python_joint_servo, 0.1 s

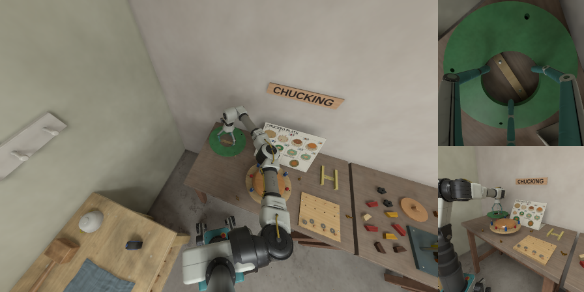R joints 85 23 -80 39 -100 88 -71, 737 -200 24, 0 0 -100, -7 -100 0, 108, tips 0 -61 201, 52 30 201, -52 30 201. Torso joints 331. Base. Head -10 58. Camera 93 -19 1007, 52 -9 -85, -17 -98 0
arm.servo_j([1.475, 0.406, -1.393, 0.685, -1.753, 1.537, -1.231])
arm.gripper.move(0.108)
arm.move_thumb(0.000, -0.061, 0.201)
arm.move_index(0.052, 0.030, 0.201)
arm.move_middle(-0.052, 0.030, 0.201)
torso.move(0.331)
base.move(0.000, 0.000, 0.000)
head.move(-0.174, 1.012)

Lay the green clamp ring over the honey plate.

arm.servo_j([1.505, 0.452, -1.389, 0.792, -1.742, 1.585, -1.173])
arm.gripper.move(0.175)
arm.move_thumb(0.000, -0.091, 0.195)
arm.move_index(0.097, 0.057, 0.188)
arm.move_middle(-0.097, 0.057, 0.188)
head.move(-0.173, 1.012)
